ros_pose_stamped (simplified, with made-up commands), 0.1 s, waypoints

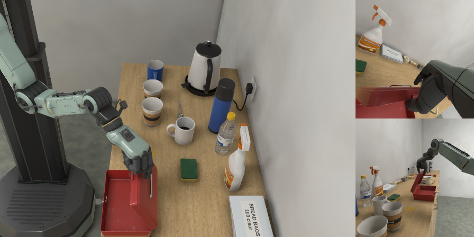R 468 558 206, 23 10 -97, 58 79 22, 28, tips 19 24 148, 19 90 151, 8 52 89, -14 48 80. Camera 1206 577 1186, -71 8 -70, 3 100 9
pose: {position: {x: 0.4684, y: 0.5577, z: 0.2062}, orientation: {x: 0.315, y: 0.941, z: 0.083, w: 0.093}}
gripper: {position: 0.0278}
thumb: {thumb_x: 0.0191, thumb_y: 0.0242, thumb_z: 0.1485}
index: {index_x: 0.0188, index_y: 0.0900, index_z: 0.1506}
middle: {middle_x: 0.0079, middle_y: 0.0523, middle_z: 0.0894}
ring: {ring_x: -0.0136, ring_y: 0.0482, ring_z: 0.0800}

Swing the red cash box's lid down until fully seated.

pose: {position: {x: 0.4706, y: 0.5404, z: 0.1965}, orientation: {x: 0.339, y: 0.929, z: 0.107, w: 0.108}}
gripper: {position: 0.0253}
thumb: {thumb_x: 0.0195, thumb_y: 0.0249, thumb_z: 0.1485}
index: {index_x: 0.0183, index_y: 0.0855, index_z: 0.1495}
middle: {middle_x: 0.0078, middle_y: 0.0526, middle_z: 0.0897}
ring: {ring_x: -0.0129, ring_y: 0.0482, ring_z: 0.0796}
